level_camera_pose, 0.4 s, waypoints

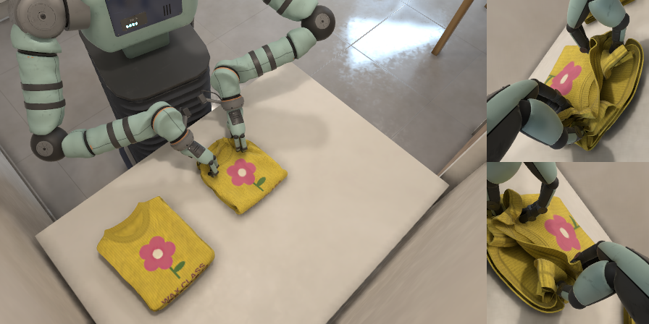R -66 978 521, 10 99 -6, 84 -11 -53, 5, tips 14 35 100, 17 51 103, 3 54 103. L 17 979 604, 6 99 -14, -36 15 92, 19, tips 13 -25 104, 17 -56 105, 3 -58 105. Base. Camera 996, 3 87 49, 100 -4 0
R484745380510599494584489447005t500500500i500500500m500500500 L504745401506599486464515592019t500500500i500500500m500500500 B500500500

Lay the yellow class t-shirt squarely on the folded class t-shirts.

R484745380513599492583485447000t501506499i500492498m500496499 L504745400507598482464519591009t500491498i500506499m500505499
